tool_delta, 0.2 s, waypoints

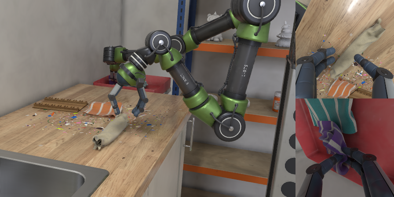R -158 415 1870, 1 86 51, -20 50 -84, 0, tips 0 -13 145, 12 2 146, -12 2 147. L -51 329 1033, -10 99 3, -94 -8 -32, 42, tips 0 30 145, 12 -29 147, -12 -29 147. Base. Camera 1330, 1 27 96, 100 -5 0

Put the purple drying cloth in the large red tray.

R500518502498500500501t500506498i500496498m500495498 L500500500500500500499i500500500m500500500 B500500500
